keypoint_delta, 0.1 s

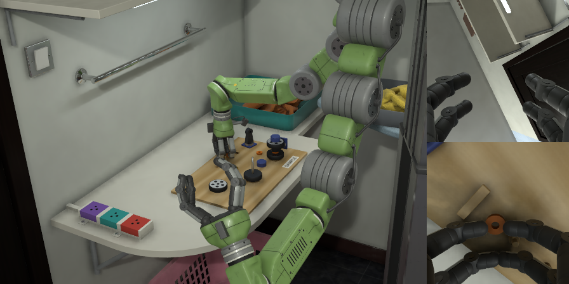R -4 924 1764, 0 100 0, 25 0 -97, 14, tips 19 -17 131, 18 13 131, -18 6 130, -18 -6 130. L -43 543 972, -36 -73 58, -89 45 1, 61, tips 19 39 147, 18 -39 147, -18 -39 147, -18 39 147. Base. Camera 1697, -2 44 90, 100 4 0

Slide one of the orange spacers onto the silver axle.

R502478493503501487497501515t500506497i500492496m500495497r500505498 L500500500496502500504498500t500500500i500500500m500499500r500501500 B500500500
